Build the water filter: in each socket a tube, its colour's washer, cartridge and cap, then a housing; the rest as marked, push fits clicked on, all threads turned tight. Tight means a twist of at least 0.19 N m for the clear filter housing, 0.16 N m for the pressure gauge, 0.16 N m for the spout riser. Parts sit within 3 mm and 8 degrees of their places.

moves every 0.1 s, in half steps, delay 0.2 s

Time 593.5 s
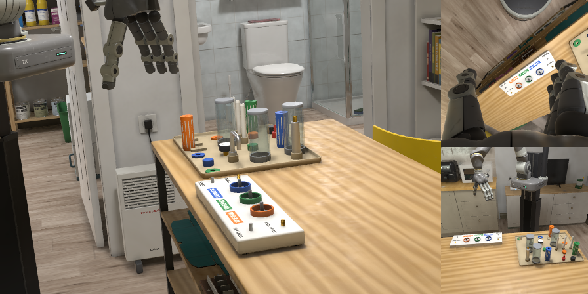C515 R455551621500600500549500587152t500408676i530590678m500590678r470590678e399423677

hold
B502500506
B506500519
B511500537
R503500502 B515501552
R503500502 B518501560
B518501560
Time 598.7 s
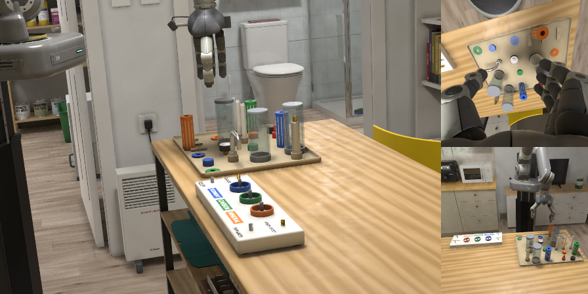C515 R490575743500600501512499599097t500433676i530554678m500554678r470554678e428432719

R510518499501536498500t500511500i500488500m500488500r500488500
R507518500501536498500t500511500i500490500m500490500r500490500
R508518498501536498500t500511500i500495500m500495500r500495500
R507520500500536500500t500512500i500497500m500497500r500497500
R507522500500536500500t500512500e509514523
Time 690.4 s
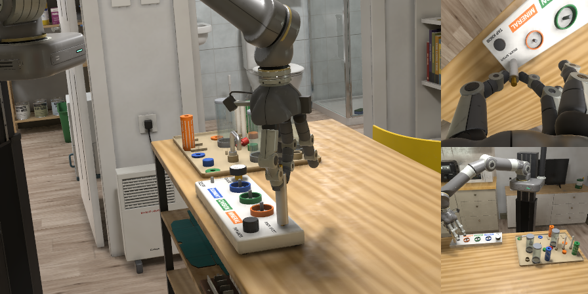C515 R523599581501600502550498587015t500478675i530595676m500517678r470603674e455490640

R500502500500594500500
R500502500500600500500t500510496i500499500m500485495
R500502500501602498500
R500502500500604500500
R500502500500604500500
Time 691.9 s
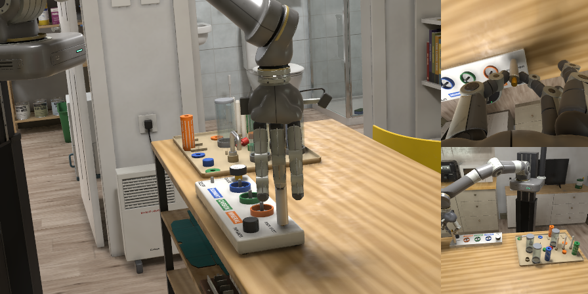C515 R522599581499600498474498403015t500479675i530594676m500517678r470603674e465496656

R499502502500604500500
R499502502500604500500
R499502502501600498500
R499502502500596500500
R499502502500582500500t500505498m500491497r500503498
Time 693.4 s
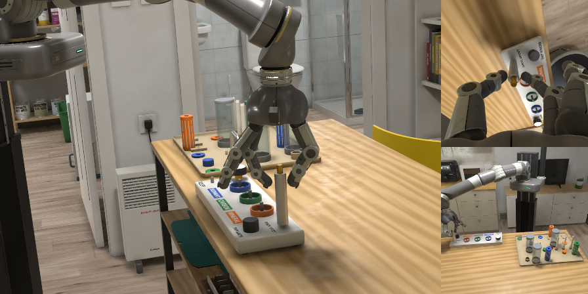C515 R522599582498600500401498516028t500473675i530609669m500525678r470609670e468505659

R499498497500430500500t500500501i500509492
R499500497500412500500i500507494r500505496
R501500498499402502500r500507494e499490494
R502498501499400502500
R501500503500398500500
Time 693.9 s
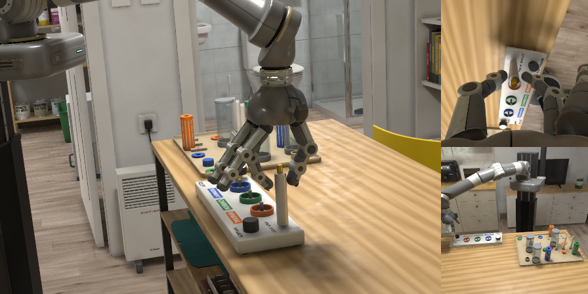C515 R522599581498600498414497449029t500473676i530624657m500525678r470621660e467502658

R499498502500398500500r500502498
R498498499500398500500
R498500499500398500500r500502498
R500500500500396500500r500503497e491482492
R500498500500396500500
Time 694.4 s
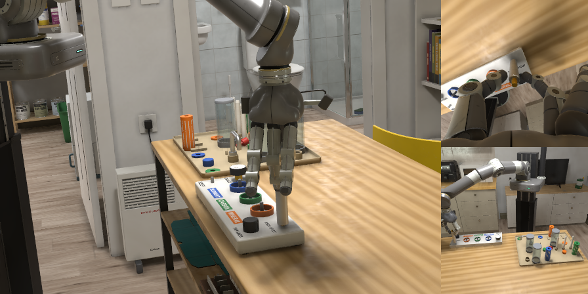C515 R522599581500600497496497400029t500473676i530624657m500525678r470622659e465495655

R497500501499398502500
R498500499500398500500
R500498500500398500500
R500498500500398500500
R500498500500398500500
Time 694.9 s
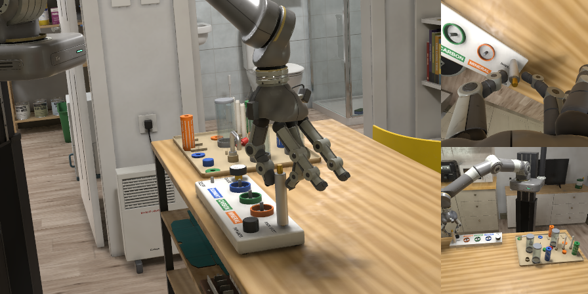C515 R522599581503600498582497442029t500473676i530624657m500525678r470622659e461490651

R499500497500398500500
R498500499500398500500
R500498500500398500500
R500498500500398500500t500504500m500497500r500502498e490506482
R501500498500402500500t500506500m500494500
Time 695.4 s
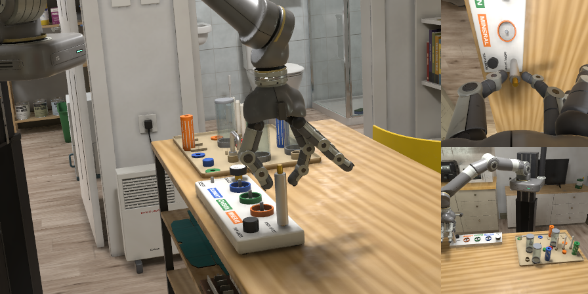C515 R522599581503600501593497537029t500473676i530624657m500525678r470622659e456488644

R500500500499408502500t500506500
R500500500500426500500t500506500m500494500r500503497
R500500500500450500500t500506500m500499500
R500500500500474500500t500504498i500499501m500493497r500503497
Rt500507497i500494505m500487495r500499500
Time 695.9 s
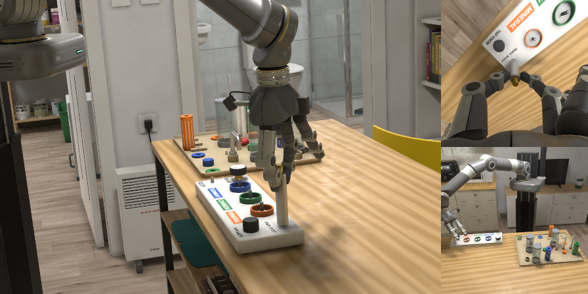C515 R522599581502600502542497591018t500479677i530624657m500521679r470621660e454490640

R499500502500512500500t500510495i500493506m500481492r500496504
R499500502500532500500i500492506m500482493r500493505
R499500502500556500500t500511496i500492506r500494505
R500498500500578500500i500492506r500492505
R500498500500594500500i500492505r500492505
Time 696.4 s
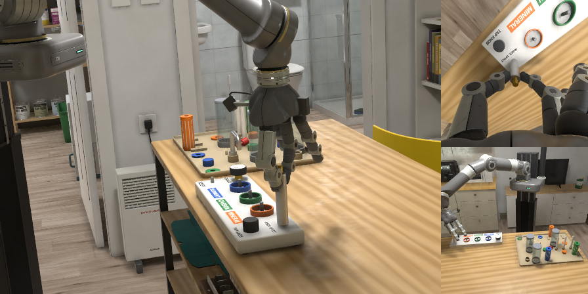C515 R522599581502600502559497581016t500480676i530615665m500519678r470613666e455489641

R500498500500600500500i500492505r500493504
R499498502500602500500i500492505r500493504
R500498500500604500500i500492505r500493504
R502498501500604500500i500492504r500494503e520506528
R502500501500602500500
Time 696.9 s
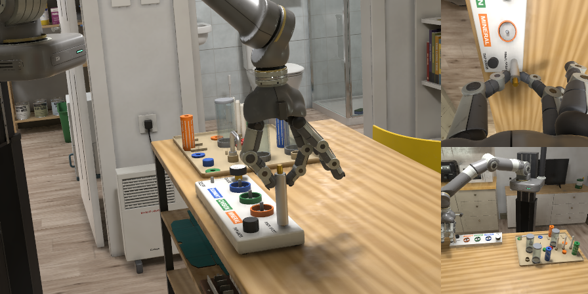C515 R522599581503600500600497498015t500480676i530603673m500519678r470602673e458489646

R502500501500602500500r500497501
R502498501500602500500i500496501r500497501
R502500501498602499500r500497501
R500500500498604499500
R501500498500604500500
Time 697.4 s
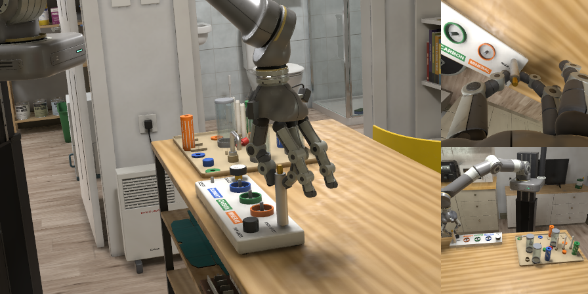C515 R522599581501600498554497416015t500480676i530595676m500518678r470596676e463492653

R503500499500602500500e515528514
R501500498500602500500
R501500498500602500500
R501500498500604500500
R501500498498604499500
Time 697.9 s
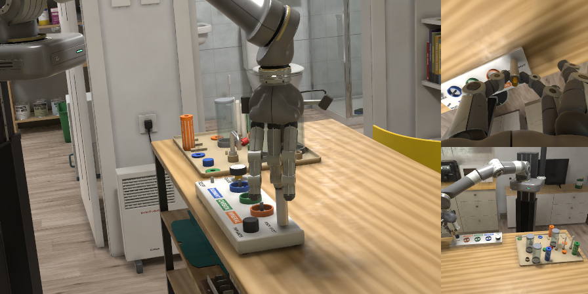C515 R522599581498600498459497409015t500480676i530594676m500518678r470595676e466498657

R501500498498602499500
R499500497500600500500
R499500497500596500500e504526501
R499500497500586500500t500507497m500489496
R499500497500564500500t500502499m500497499
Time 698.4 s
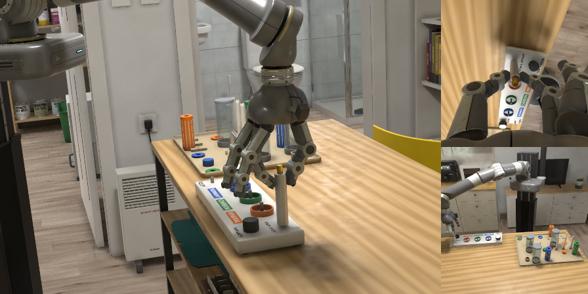C515 R522599581497600500401497483015t500480676i530594676m500518678r470595676e467504658

R499500497500542500500t500499500m500501500
R498500499500520500500t500497500m500502500
R498500499t500496500m500503500
Rt500494500i500504498m500505500r500504498
Ri500515493m500504500r500515492
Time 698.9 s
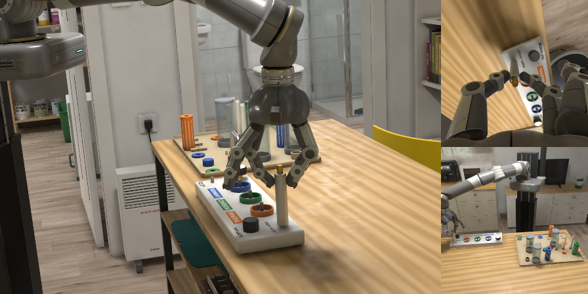C515 R522599581497600500402497518021t500477676i530594676m500521678r470595676e467506658

Ri500522488r500520488
R500500500500496500500i500519488r500519488
R500500500500480500500i500515489r500515489
R500500500500460500500i500510492
R499498502500434500500r500506495
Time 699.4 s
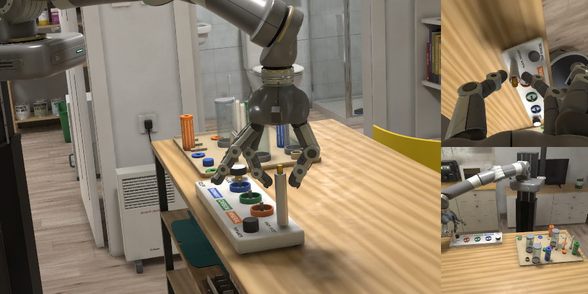C515 R522599581497600500401497511029t500473676i530618663m500525678r470618662e467506658

R500498500500414500500
R500498500500404500500i500502499e499486502
R498500499500400500500r500501499
R501500503500398500500
R499498502500398500500
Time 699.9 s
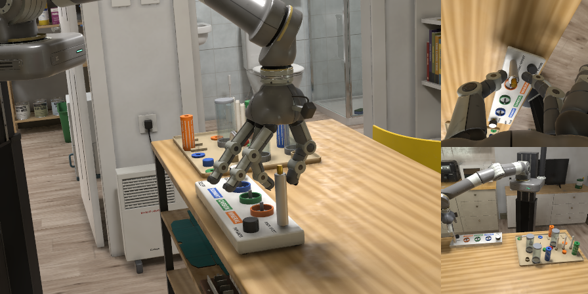C515 R522599581498600498423497436029t500473676i530625657m500525678r470624657e467501657

R498498499500398500500i500501499
R498500499500398500500
R500500500500396500500
R499500502500396500500
R500498500500398500500
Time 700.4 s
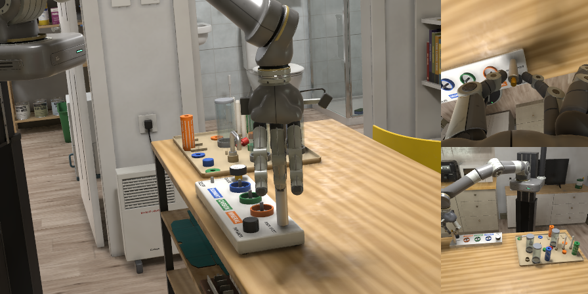C515 R522599581500600497512497401029t500473676i530623658m500525678r470624657e464494655

R500500500500398500500
R498500499500398500500e488488485
R497500501500398500500
R500500500500398500500
R501498498500398500500
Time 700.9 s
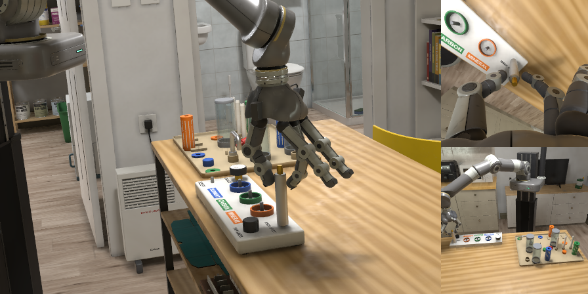C515 R522599581503600499590497456029t500473676i530623658m500525678r470624657e461490650

R499500497500398500500
R500500500500398500500
R500500500500398500500t500502500m500499500
R500500500500400500500t500506500m500495500
R498500499500406500500
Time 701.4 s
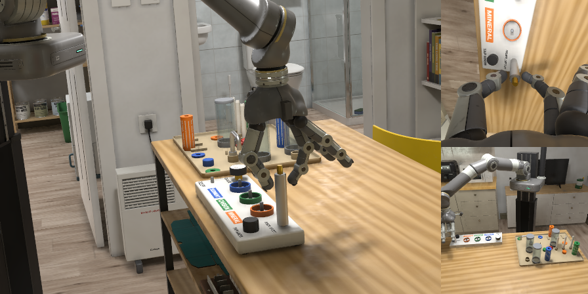C515 R522599581503600501586497551029t500473676i530623658m500525678r470624657e456489643

R500500500500424500500t500506500m500495500
R500500500500446500500t500506500m500498500
R500500500500468500500t500506500m500499500
R500500500500488500500t500503499i500501499m500494498r500499501
R500500500500510500500t500506497i500498502m500487495r500495504
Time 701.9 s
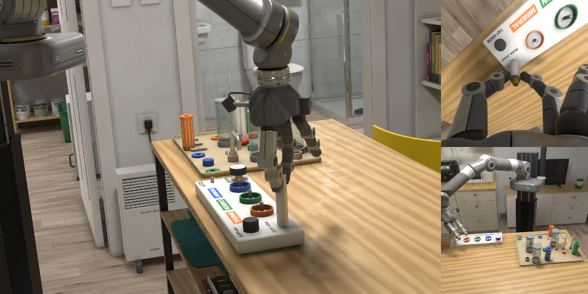C515 R522599581501600503539497592019t500480677i530623658m500522679r470624657e454490639

R499500502500528500500t500509495i500493505m500481492r500493506
R499500502500552500500i500491507m500482493r500492506
R500498500500574500500t500510496i500491507r500492506e512498518
R500498500500590500500i500496503m500483494r500492506
R500498500500600500500i500498501r500492505
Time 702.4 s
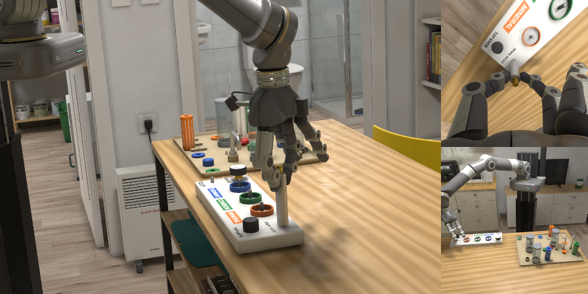C515 R522599581502600502569497572016t500481675i530611668m500520678r470616664e455490641

R500498500500602500500r500492505
R500498500500602500500r500492505
R500498500500602500500i500502498r500492505
R500498500500602500500m500484494r500492504
R500498500500602500500r500491504e520510528
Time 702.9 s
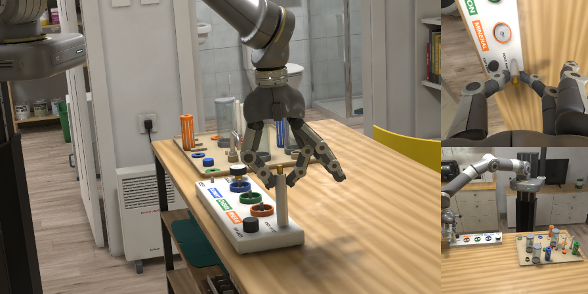C515 R522599581503600500598497483016t500480676i530603673m500519678r470603672e459489647

R500500500500604500500
R501500498500604500500
R501498498500602500500
R501498498500602500500
R501500498500604500500
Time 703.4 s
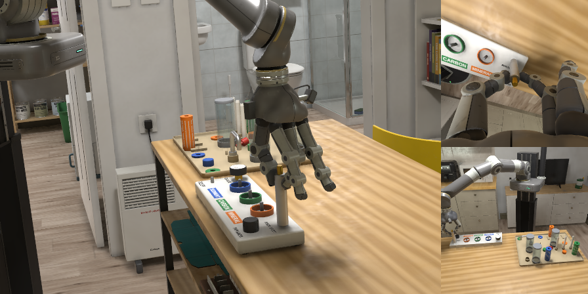C515 R522599581501600498540498408016t500480676i530602674m500518678r470595676e463493653

R501500498499602502500
R501498498499602502500
R501500498498604499500
R501500498498602499500e510526511
R499500497500602500500
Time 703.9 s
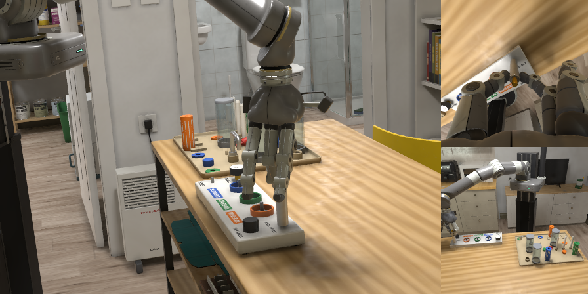C515 R522599581498600498444497417016t500479676i530602674m500518678r470595676e466499657

R501500496500602500500
R499500497500598500500
R499498497500590500500t500509497i500505497m500489496
R499500497500570500500t500503499i500502499m500496499
R499500497500546500500t500499500i500501500m500501500
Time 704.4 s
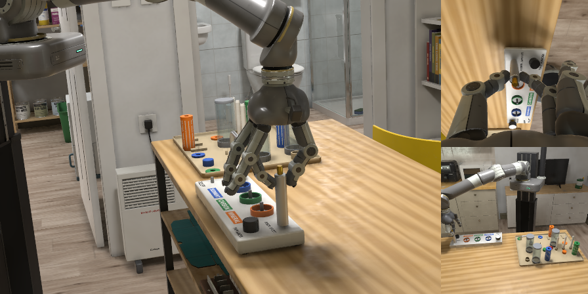C515 R522599581497600500400497496016t500480676i530602674m500519678r470595676e467505658

R498500496500522500500t500497500i500499500m500501500
R497500498500506500500t500496500m500502499
Rt500495500i500497502m500503499
Rt500495500i500510494m500504500r500513493
Rt500497500i500515490r500520489
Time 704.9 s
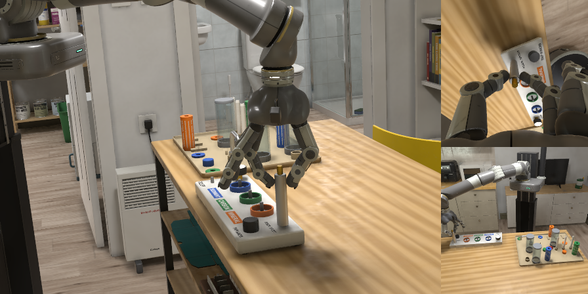C515 R522599581497600500402497518023t500476676i530602674m500522677r470595676e467506658

Ri500515489
R500500500500490500500i500508494r500516489
R500500500500474500500i500505496r500511492
R500500500500452500500i500505496r500509493
R499498502500428500500i500505496
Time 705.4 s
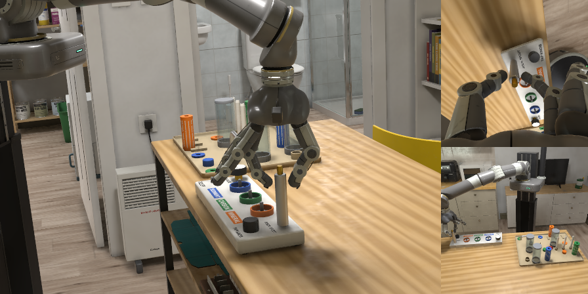C515 R522599581497600500400497509028t500473676i530615666m500524678r470620661e467505657

R501498503500412500500i500505496e501486503
R499500502500404500500i500505496r500501499
R500500500500398500500i500505496
R500498500500396500500i500505495
R497500501500398500500i500504496
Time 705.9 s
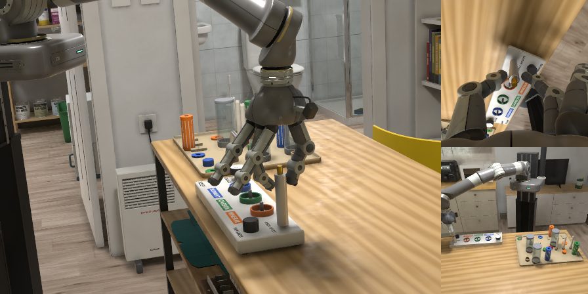C515 R522599581498600498427497432029t500473676i530621661m500525678r470624657e466501657

R499498502500398500500i500504496
R500498500500398500500e493480493
R500500500500398500500
R498500499500396500500
R498500499500396500500
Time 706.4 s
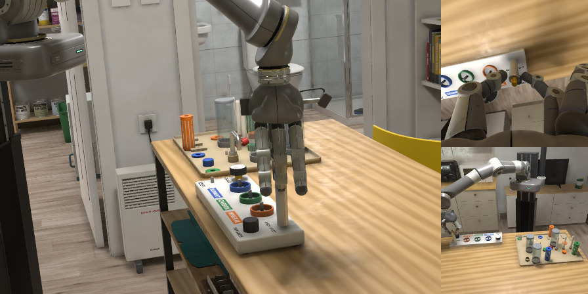C515 R522599581501600497518497402029t500473676i530621661m500525678r470625657e464494655

R498500499500398500500
R500498500500398500500
R500500500500398500500
R500498500500398500500
R498500499500398500500
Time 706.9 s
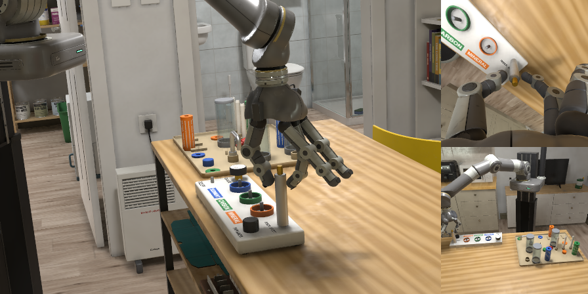C515 R522599581503600499592497461029t500473676i530621661m500525678r470625657e460490649

R500500500500398500500e488500482
R500500500500398500500
R500500500500398500500t500504500i500504496m500497500
R500500500500402500500t500506500m500496500
R498500499500410500500m500496500
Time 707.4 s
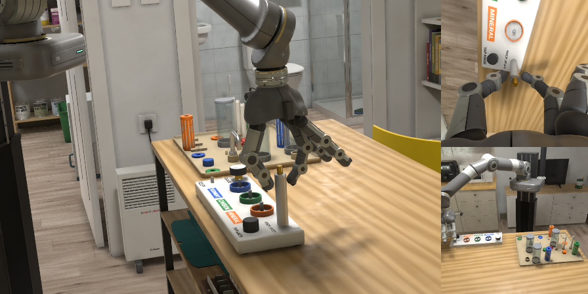C515 R522599581503600502583497556028t500473676i530621661m500524678r470625657e456489643

R500500500500430500500t500505500m500496500
R501500498500452500500t500505500m500496500
R500500500500474500500t500501500m500499500
R499500502500494500500t500504498i500504497m500493497r500498502
R499500502500516500500t500508496i500499500m500487495r500494505
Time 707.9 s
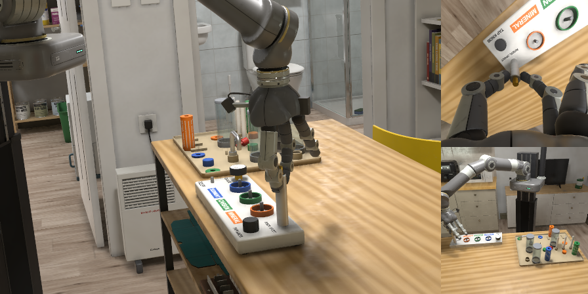C515 R522599581501600503538497593019t500479676i530620661m500521679r470625657e454490639

R500500500500536500500t500511496i500495504m500483494r500493506
R500500500500558500500i500492506m500484494r500492506
R499500502500580500500i500492506r500492506
R499500502500594500500i500492506r500492506
R500500500500600500500i500492505r500492505e517498525
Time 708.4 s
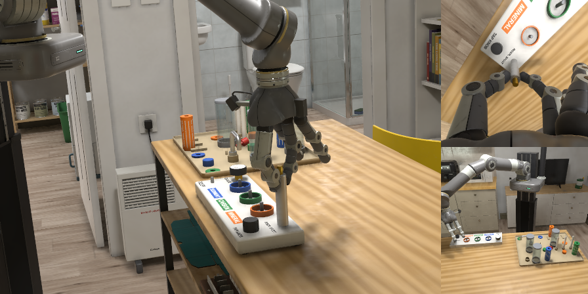C515 R522599581502600502573497568016t500480676i530614666m500519678r470615665e455489641

R500500500500602500500i500492505r500492505
R500500500500602500500i500493504r500492505
R500500500500604500500t500510496i500493504r500492505
R500500500500604500500i500494503r500493504
R500500500500602500500
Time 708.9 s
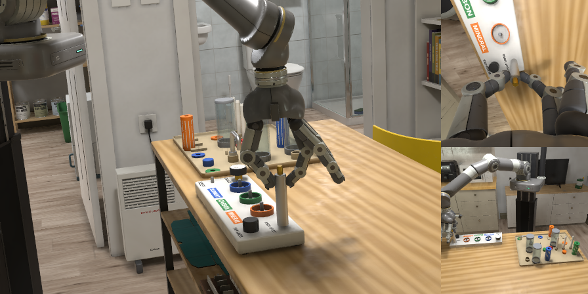C515 R522599581503600499597497477016t500480676i530603673m500519677r470603673e459489648

R500500500500602500500i500497501
R500500500500602500500i500496501r500498501e519518526
R501500498500602500500
R503500499500602500500
R501500498500604500500
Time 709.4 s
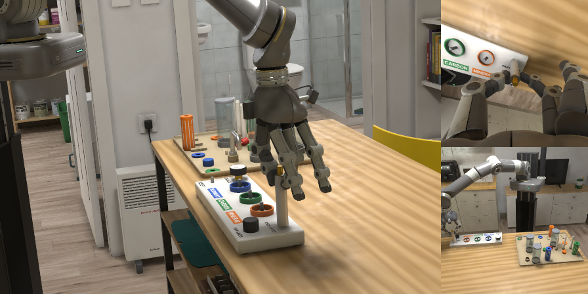C515 R522599581501600498534497406015t500480676i530596676m500519677r470598675e464493654

R501500498500604500500
R501500498498602499500
R501500498500602500500
R499500497500602500500
R499500497500602500500
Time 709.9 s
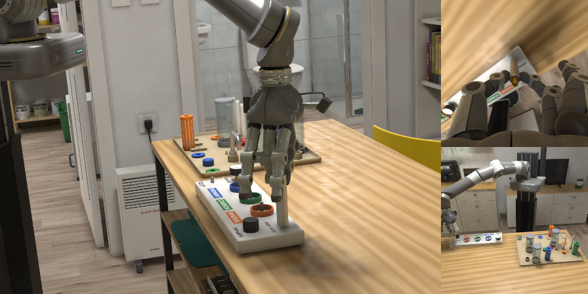C515 R522599581498600498440497420015t500480676i530595676m500518677r470598675e466499657

R499500497500602500500
R499500497500596500500e504526501
R499500497500584500500t500507498m500492497
R499500497499562502500t500501500m500498500
R498500496500540500500t500499500m500501500
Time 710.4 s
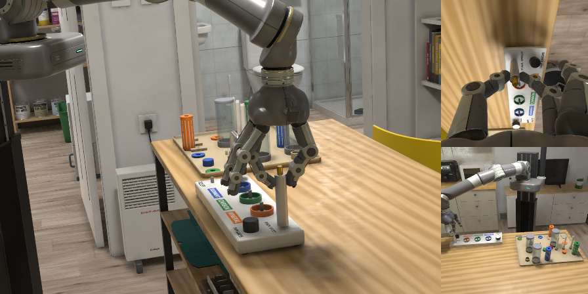C515 R523600581497600500400497500016t500480676i530595676m500519677r470598675e467505658

R497500498500518500500t500497500m500502500
Rt500496500m500503500
Rt500496500m500504500
Rt500496500i500502499m500502500r500502499
Ri500513494m500502500r500512493
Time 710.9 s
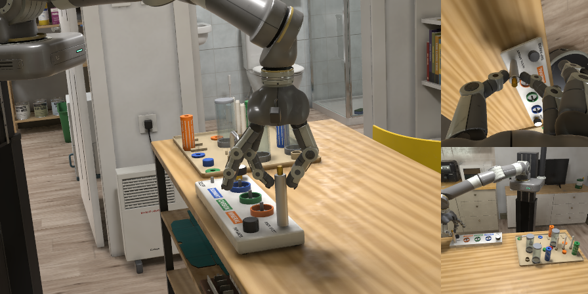C515 R522599581497600500402497518023t500476676i530595676m500522678r470598675e467506658

R502500501500494500500i500517491r500516490
R502500501500478500500i500519488r500516490
R500500500500456500500i500516489m500501500r500515489
R498498499500432500500i500512491r500511491
R500498500500414500500i500507494
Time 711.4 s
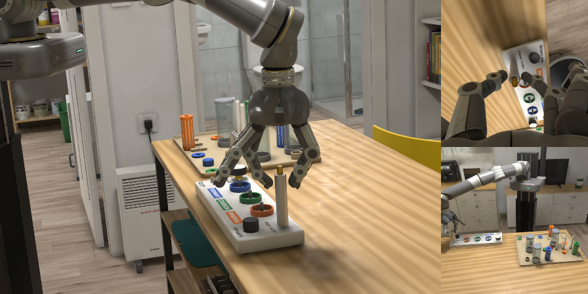C515 R522600581497600500400497500028t500473676i530617663m500524678r470618663e467505658

R499498502500404500500r500505496
R499500502500400500500i500504496e498480499
R502498501500398500500i500503497r500504496
R500500500500396500500
R500498500500396500500r500501499
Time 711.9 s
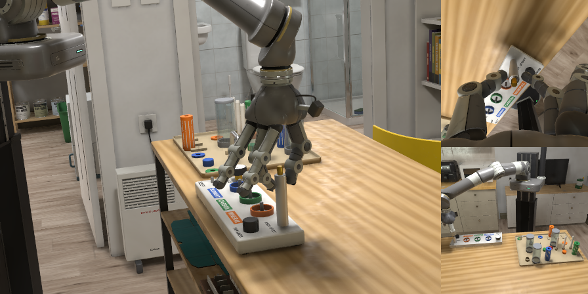C515 R522600581498600498439497421029t500473676i530621661m500525678r470624658e466500657

R497500501500398500500i500503497e493478493
R497500501500398500500
R500500500500398500500i500503497
R498498499500398500500i500503497
R498500499500398500500i500506494
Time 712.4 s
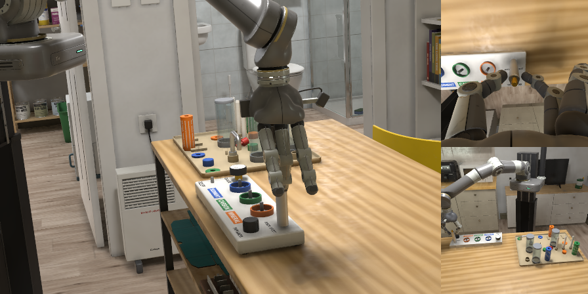C515 R522599581501600497533497406029t500473676i530618663m500525678r470625657e464493654

R500498500500398500500
R500500500499398502500
R500498500500398500500e488494482
R500500500500398500500
R500500500500398500500
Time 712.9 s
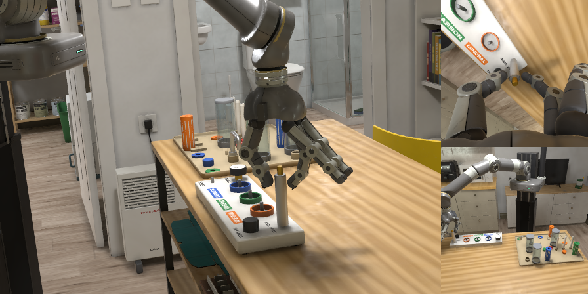C515 R522599581503600499597497476029t500473676i530619662m500525678r470625657e460489648

R498500499500398500500
R498500499500398500500t500502500m500499500
R501500498500400500500t500506500m500495500
R503500499500406500500
R500500500500426500500t500505500m500495500
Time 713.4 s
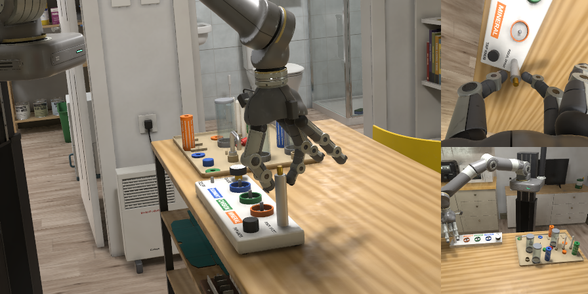C515 R522599581502600502574497568026t500475676i530619662m500523678r470625657e455489642

R498500499500448500500t500505500m500495500
R497500501500470500500t500502500m500500499
Rt500503499i500505495m500494498r500498501
R500500500500512500500t500507497i500502498m500488495r500493506
R500500500500530500500t500510496i500497502m500482494r500493506
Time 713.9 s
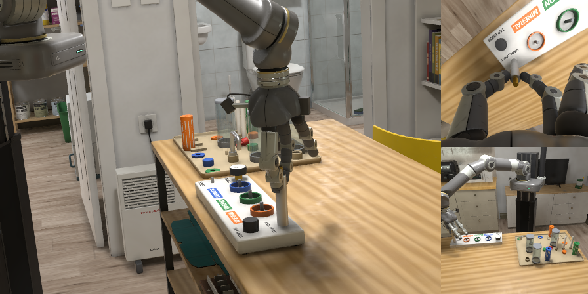C515 R522599581502600503538497593019t500479676i530619662m500521678r470624657e454490639

R500500500500554500500i500495504r500492506
R500500500500578500500t500510496i500495504r500492506
R500500500500592500500i500497502m500484494r500492506e516498523
R500500500500598500500r500492505
R500500500500602500500i500498501r500492505
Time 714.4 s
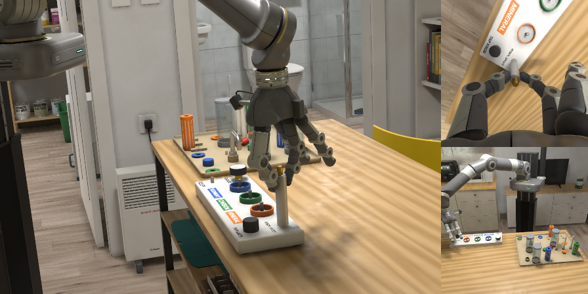C515 R522600581503600502583497556016t500480676i530610669m500520678r470613666e456489643

R500500500500602500500i500497502r500492505
R500500500500602500500i500496503r500492505
R500500500500604500500i500496502r500492504
R501500498500604500500i500499500
R501500498500602500500r500496502
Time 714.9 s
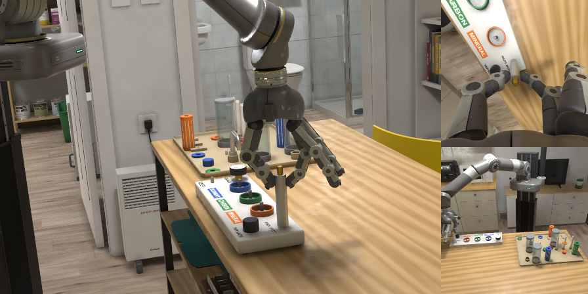C515 R522600581503600499592497462016t500480676i530605672m500519678r470600674e460490649

R501500498500602500500i500497502r500497501
R501500498500602500500i500494503r500497501e518522524
R499500497500602500500
R499500497500604500500
R499500497500604500500i500497501
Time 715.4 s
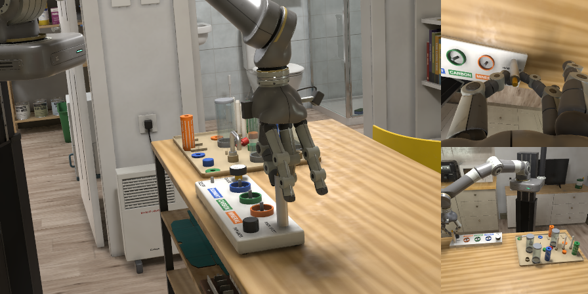C515 R522600581501600497519497402016t500480676i530600674m500518678r470594676e464494655

R499500497500602500500
R499500497500602500500i500497501m500486495
R499500497500604500500
R499500497500604500500
R499500497500600500500
